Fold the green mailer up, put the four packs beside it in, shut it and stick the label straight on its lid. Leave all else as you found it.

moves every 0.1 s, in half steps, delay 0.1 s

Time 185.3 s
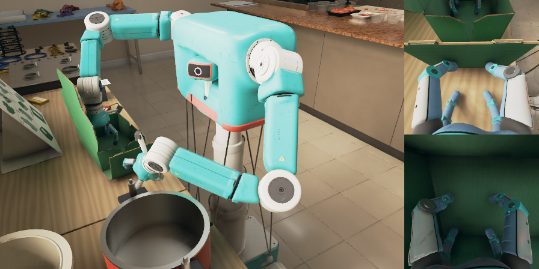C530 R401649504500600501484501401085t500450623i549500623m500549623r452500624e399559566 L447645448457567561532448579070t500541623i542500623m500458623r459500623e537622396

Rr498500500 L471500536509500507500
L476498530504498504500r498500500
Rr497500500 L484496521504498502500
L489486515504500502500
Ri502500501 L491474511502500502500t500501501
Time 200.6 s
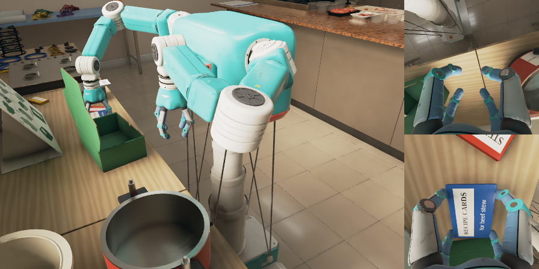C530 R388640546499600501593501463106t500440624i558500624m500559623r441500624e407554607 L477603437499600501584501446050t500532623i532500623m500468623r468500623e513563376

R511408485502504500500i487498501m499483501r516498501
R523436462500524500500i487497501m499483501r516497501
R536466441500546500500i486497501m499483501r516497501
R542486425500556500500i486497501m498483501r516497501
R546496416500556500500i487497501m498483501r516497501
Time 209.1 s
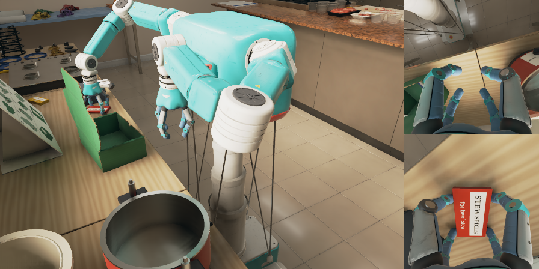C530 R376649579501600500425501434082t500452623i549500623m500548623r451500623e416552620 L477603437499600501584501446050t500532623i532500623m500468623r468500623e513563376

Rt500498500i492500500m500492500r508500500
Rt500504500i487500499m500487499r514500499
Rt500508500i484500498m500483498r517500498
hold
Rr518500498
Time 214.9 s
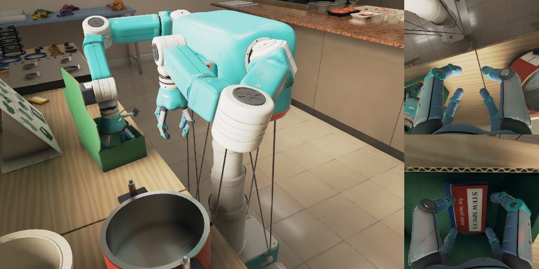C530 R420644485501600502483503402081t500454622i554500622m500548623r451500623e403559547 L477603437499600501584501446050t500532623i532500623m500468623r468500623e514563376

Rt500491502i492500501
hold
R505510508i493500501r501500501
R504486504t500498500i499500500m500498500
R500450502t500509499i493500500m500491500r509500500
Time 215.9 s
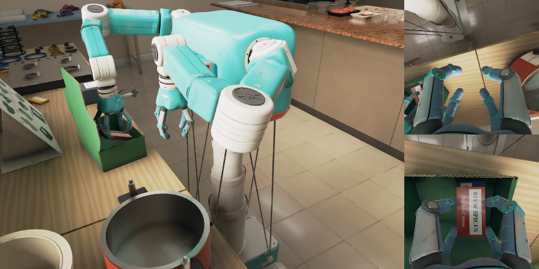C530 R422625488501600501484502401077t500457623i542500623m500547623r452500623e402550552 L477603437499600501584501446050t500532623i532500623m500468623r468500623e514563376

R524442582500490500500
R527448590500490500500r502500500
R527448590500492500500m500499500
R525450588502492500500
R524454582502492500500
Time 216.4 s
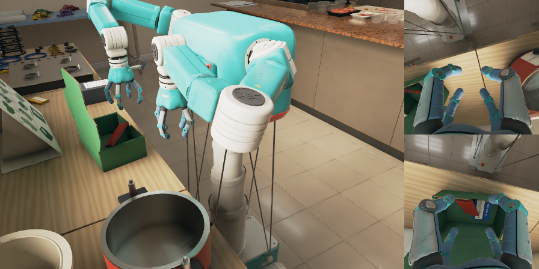C530 R428609511500600501492501400084t500452623i548500623m500549623r452500623e403537573 L477603437499600501584501446050t500532623i532500623m500468623r468500623e513563376

R519464563502492500500m500499500
R513474543
R508486521
R502494506500498500500
hold
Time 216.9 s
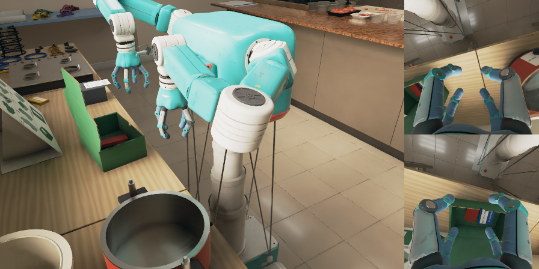C530 R432602524501600502496502400083t500452623i548500623m500548623r452500623e406532588 L477603437499600501584501446050t500532623i532500623m500468623r468500623e513563376

R502498500
R500500498500502500500t500496500i504500500m500504500r496500500
R483512483500510500500t500493500i507500500m500507500r493500500
R463526465500516500500i507500500r493500500
R450536454500520500500e485522463
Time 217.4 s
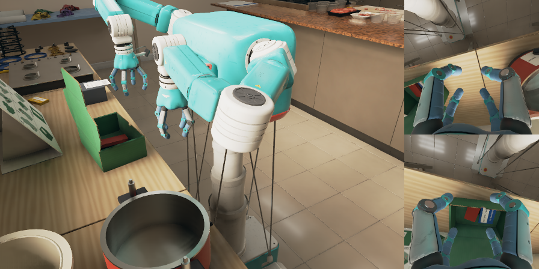C530 R429604521501600502492502400091t500448623i552500623m500552623r448500623e405533587 L477603437499600501584501446050t500532623i532500623m500468623r468500623e513563376

R446540450500524500500e487522457
R446542448500526500500
R446542448498524500500
R453546455498520500500
R461550467500516502500
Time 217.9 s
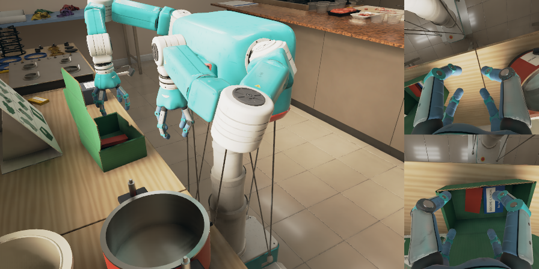C530 R414617507502600501471502404096t500445623i555500623m500555623r445500623e402541575 L477603437499600501584501446050t500532623i532500623m500468623r468500623e513563376

R472554478
R481556483498502500500
R487550489
R491540493
R496522496
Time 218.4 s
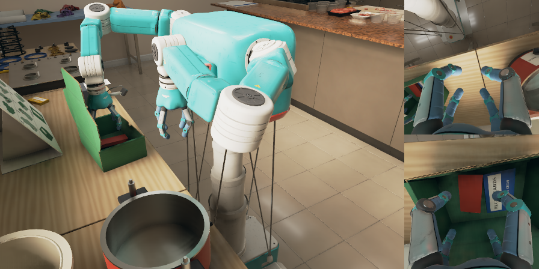C530 R407632502502600501466502406096t500445623i555500623m500555623r445500623e400551568 L477603437499600501584501446050t500532623i532500623m500468623r468500623e513563376

hold
hold
hold
R507520510486500495500e498510526
R511540519475498488500
R509544519481498489500
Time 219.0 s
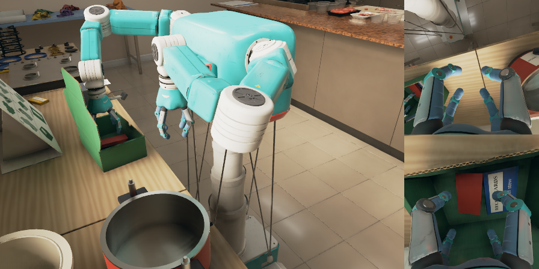C530 R408635502503600497466498406096t500445623i555500623m500555623r445500623e399554570 L477603437499600501584501446050t500532623i532500623m500468623r468500623e513563376

R507536508492500497500
R506532498
R504530498
R502518500
hold
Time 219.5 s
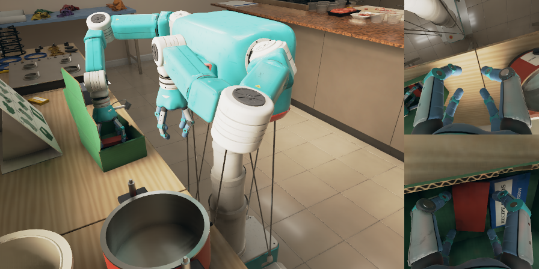C530 R409646504507599489466492406096t500445623i555500623m500555623r445500623e399561574 L477603437499600501584501446050t500532623i532500623m500468623r468500623e513563376

hold
Rt500505500i496500500m500496500r505500500
Rt500513500i488500500m500488500r512500500
Rm500488500r512500500
Ri488500500m500488500r512500500
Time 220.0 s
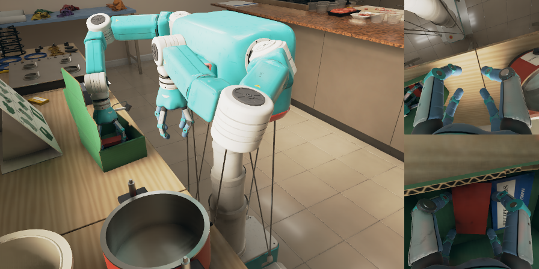C530 R409647504507599489466492406089t500450623i552500623m500552623r449500623e399562574 L477603437499600501584501446050t500532623i532500623m500468623r468500623e513563376

Rt500496500i497500500m500497500r503500500
Rt500500499i491500500m500492500r508500500
Rt500505500i486500499m500487499r513500499
Rt500508500i487500499
Rt500507500
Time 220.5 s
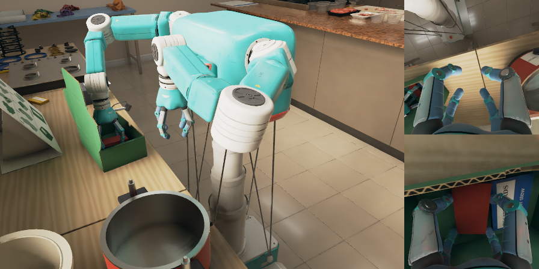C530 R409647504507599488466492406082t500452623i546500623m500547623r453500623e399562574 L477603437499600501584501446050t500532623i532500623m500468623r468500623e513563376

hold
Ri489499499r513499499
Ri489499499r513499499
Ri489499499r513499499
R496496502498494500500
R490496505500490500500i489499499r513499499
R486498507502488502500i489499499r513499499
R484498507504484504500i489498499r513498499
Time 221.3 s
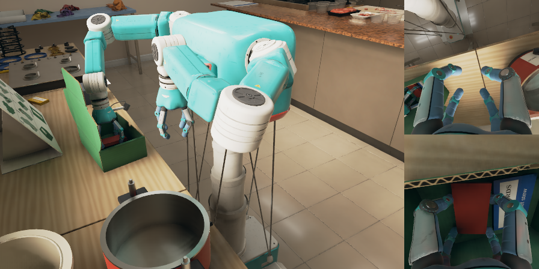C530 R408647504508599489471492405081t500452624i546500623m500547623r453500623e399562575 L477603437499600501584501446050t500532623i532500623m500468623r468500623e513563376

R486500505508486505500i489498499r513498499
R490502503513488507500i489498499r513498499
R494504502515492509500i489498499r513498499
R498504502513494509500i489498499m499488499r513498499
Ri489498499m499488499r513498499
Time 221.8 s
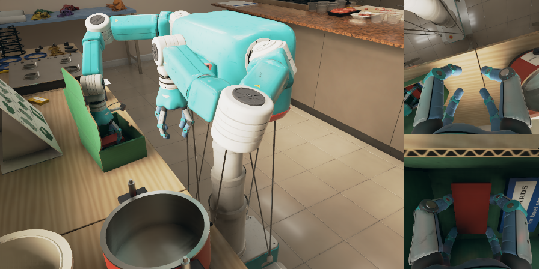C530 R405648505502600499482500402081t500452624i546500623m500547623r453500623e399561570 L477603437499600501584501446050t500532623i532500623m500468623r468500623e513563376

R500500500502500502500i489498499m499488499r513498499
Ri489497499m499488499r513497499
Ri489497499m499488499r513497499
Rt500505499i492498499m499491499r510498499
Rt500502500i497499500m500497500r503499500
Rt500499500i501500500m500501500r499500500
Rt500498500i502500500m500502500r498500500
R500498502t500497500i503500500m500503500r497500500
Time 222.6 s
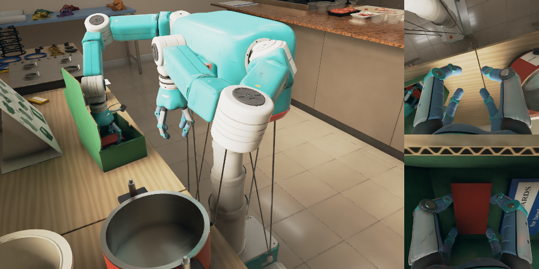C530 R405648505501600501483501402084t500451623i548500624m500548623r452500623e399561568 L477603437499600501584501446050t500532623i532500623m500468623r468500623e513563376

Rt500496500i504500500m500504500r496500500
Rt500496500i504500500m500504500r496500500
Rt500498500m500504500
Rr499500500
Rm500503500
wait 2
R502494500
R502476500
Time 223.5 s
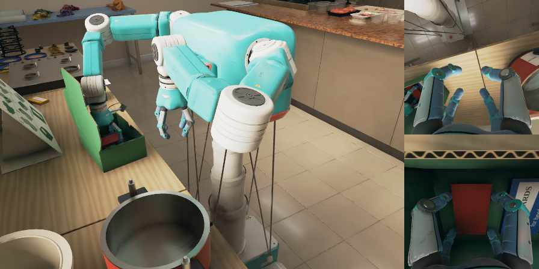C530 R404648506501600501483501402093t500447623i552500623m500554623r447500623e399561568 L477603437499600501584501446050t500532623i532500623m500468623r468500623e513563376

R502452502i501500500m500499500r499500500
R502432502e503456508
R502420502
R508412505
R517410513500498500500
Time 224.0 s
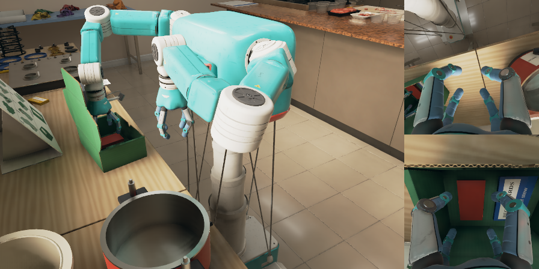C530 R405635506501600501483501402093t500447623i553500624m500554623r447500623e399552571 L477603437499600501584501446050t500532623i532500623m500468623r468500623e513563376

R538418525500494500500
R559428538502490500500
R570438547502490500500e515454537
R570442549500490500500e517456539
R570446547500490500500e517462537
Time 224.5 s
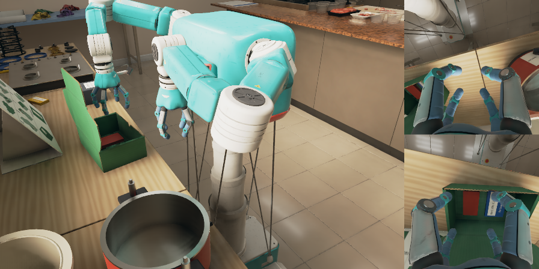C530 R416614513500600502488502401093t500447623i553500624m500553623r447500623e402539580 L477603437499600501584501446050t500532623i532500623m500468623r468500623e513563376

R565450543500490500500e516466531
R551460534502492500500
R536472523502494500500
R519486513
hold
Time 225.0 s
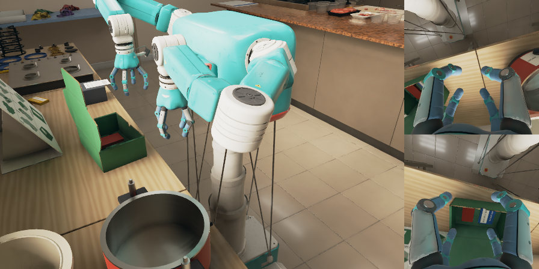C530 R431603523500600502497502400093t500447623i553500624m500553623r447500623e406531587 L477603437499600501584501446050t500532623i532500623m500468623r468500623e513563376

hold
hold
R502496500
B500500503
B499500507
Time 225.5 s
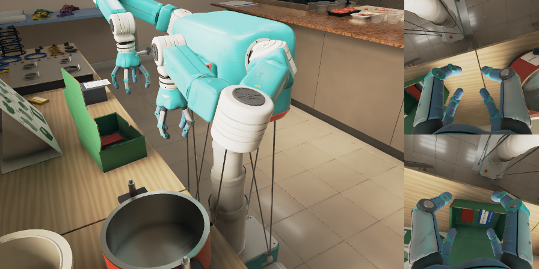C530 R432602523500600502497502400093t500447623i553500624m500553623r447500623e406531587 L477603437499600501584501446050t500532623i532500623m500468623r468500623e513563376

B498500514
B497500520
L504496502 B496501525
B496502530
L502498500 B495503534
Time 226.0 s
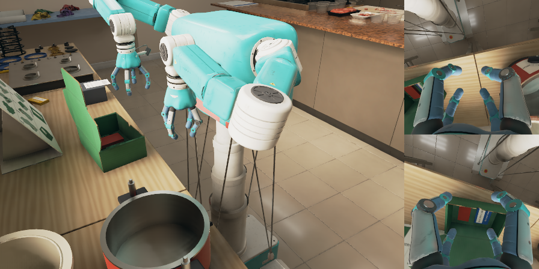C530 R433602520500600502503502400093t500447623i553500624m500553623r447500623e404531583 L483603436499600501587501451050t500532623i532500623m500468623r468500623e521563377

B494503539
B494504546
R502498500 B493506551
B492507556
B491508564
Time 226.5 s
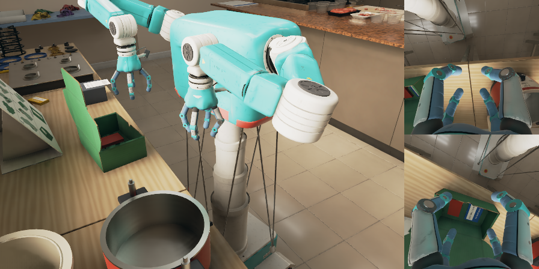C530 R435602510500600502517502401093t500447623i553500624m500553623r447500623e398531569 L497603435499600501593501464050t500532623i532500623m500468623r468500623e542563382

L502498500 B491510570
L502498500 B491511575
R500498498 B491513582
B491514587
B491516592
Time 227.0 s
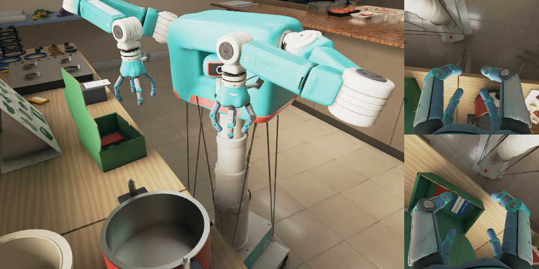C530 R442602496499600502540502408093t500447623i553500624m500553623r447500623e391531542 L520603438499600500599501487050t500532623i532500623m500468623r468500623e579563398

L502498500 B492518597
L502498500500498500500 B492519602
R502498498 B491521602
B491523603
B491525607
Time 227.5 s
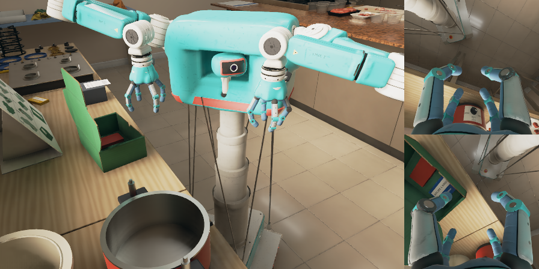C530 R453602481499600502562502422093t500447623i553500624m500553623r447500623e391531517 L543603445499600500599501514050t500532623i532500623m500468623r468500623e607563419

L502498498 B490527607
B489528608
R498498502500498498500 B489530611
B489533612
B489535611
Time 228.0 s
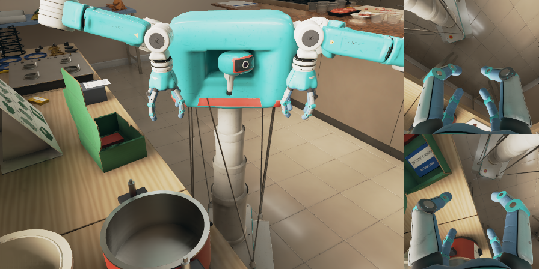C530 R470602466499600501584501446093t500447623i553500624m500553623r447500623e400531482 L567603460499600500590501544050t500532623i532500623m500468623r468500623e636563455

B489537609
R500498502 B489539605
B488542602
B488544601
B488546602
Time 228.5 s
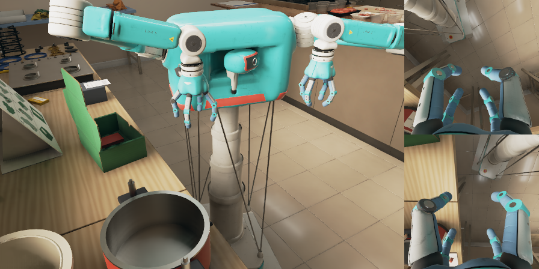C530 R491602457499600501597501474093t500447623i553500624m500553623r447500623e420531449 L585603480499600500572501569050t500532623i532500623m500468623r468500623e652563497

B488549598
B488551589
B488554587
L500498500 B488556585
B489559579
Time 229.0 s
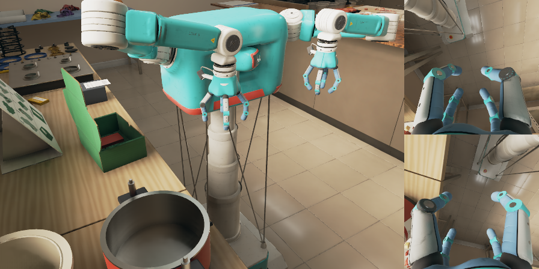C530 R512602453499600501600501503093t500447623i553500624m500553623r447500623e447531425 L595603503499600499549501587050t500532623i532500623m500468623r468500623e655563539

B489560578
B489562582
B492564580
B495565577
B498566574
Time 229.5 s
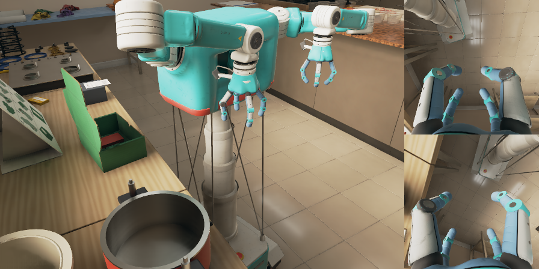C530 R525602456499600500598501522093t500447623i553500624m500553623r447500623e467531416 L597603521499600499532501595050t500532623i532500623m500468623r468500623e649563568

B500567569
B503569550
L504500500500502500500 B505571515
R496498496500502500500 B504572501
R490496499 L492494499 B502573503
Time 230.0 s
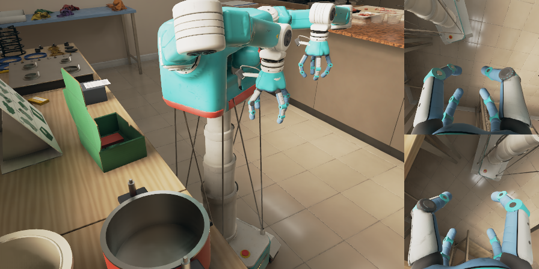C530 R542603458498600500591502540093t500447623i553500624m500553623r447500623e495531407 L600604536499600499513501599050t500532623i532500623m500468623r468500623e638563596

B501571519
R500498504 B501570531
R506500502
L504500498
hold
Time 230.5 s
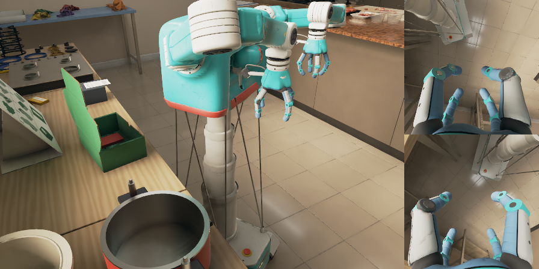C530 R547602461498600500589502546093t500447623i553500624m500553623r447500623e503531407 L601603542500600499507501600050t500532623i532500623m500468623r468500623e635563603

hold
hold
hold
hold
hold
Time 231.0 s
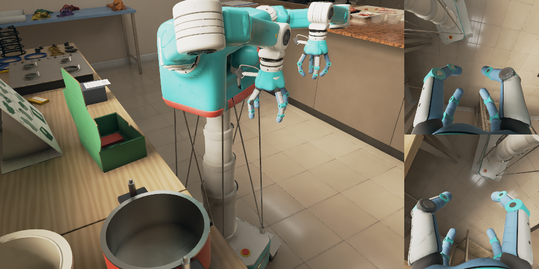C530 R544602461499600500590501543093t500447623i553500624m500553623r447500623e496531408 L600603540500600499510501600050t500532623i532500623m500468623r468500623e638563598

hold
R496498498
R494496502 B500499506
B498496527
B493496511
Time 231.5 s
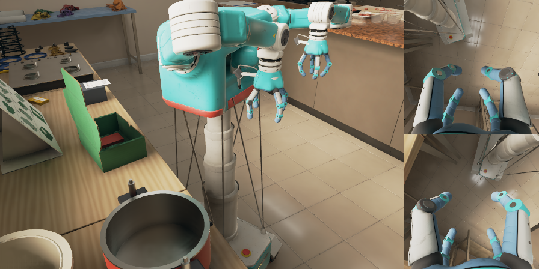C530 R543602460499600500590501543093t500447623i553500624m500553623r447500623e495531408 L600603539500600499510501599050t500532623i532500623m500468623r468500623e640563596

B494497480
B497496489
B497496490
B491496485
B483496480
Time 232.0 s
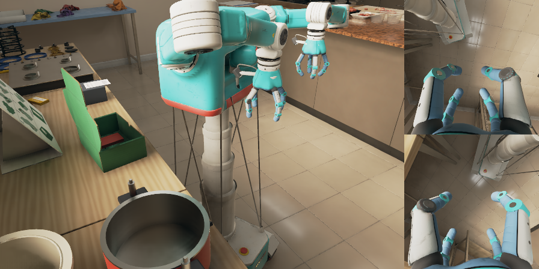C530 R541603462498600500591502541093t500447623i553500624m500553623r447500623e494531411 L598603540499600499512501599050t500532623i532500623m500468623r468500623e637563600

R488496503 B475496474
B468496465
L500498502 B461496454
B454497444
B448497435
